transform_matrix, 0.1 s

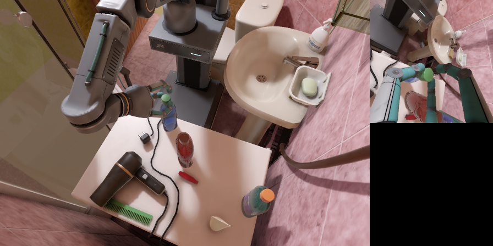R 536 135 201, -72 39 -57, 16 90 41, 29, tips 0 -24 146, 17 10 145, -20 12 146. Camera 876 327 741, -44 -18 -88, -34 94 -2
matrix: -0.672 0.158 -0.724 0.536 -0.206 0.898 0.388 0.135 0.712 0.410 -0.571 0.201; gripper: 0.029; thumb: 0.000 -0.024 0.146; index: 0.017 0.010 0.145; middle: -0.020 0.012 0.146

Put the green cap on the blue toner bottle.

matrix: -0.672 0.158 -0.723 0.537 -0.206 0.898 0.388 0.135 0.711 0.410 -0.571 0.193; gripper: 0.010; thumb: 0.000 -0.018 0.144; index: 0.013 0.007 0.143; middle: -0.014 0.006 0.143
